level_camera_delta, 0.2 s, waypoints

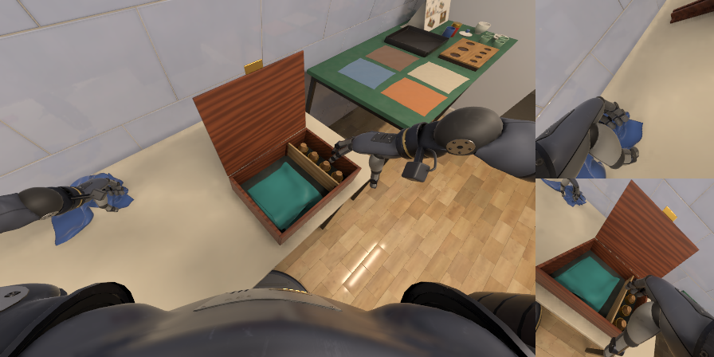R 220 401 283, -1 100 0, -71 -1 70, 96, tips 15 -13 123, 21 106 124, 4 106 125, -13 106 122, -28 105 102. L -511 579 285, 0 100 -1, 18 -1 -98, 48, tips 15 -15 124, 21 -78 125, 4 -78 125, -13 -78 122, -27 -80 109. Base. Head 0 57. Camera 623, 0 84 54, 100 0 0

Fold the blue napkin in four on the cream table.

R500500500500498500500t500500500i500500500m500500500r500500500l500500500 L500516499500504500495t500496500i500503500m500502500r500504500l500504500 B500500500 E503501
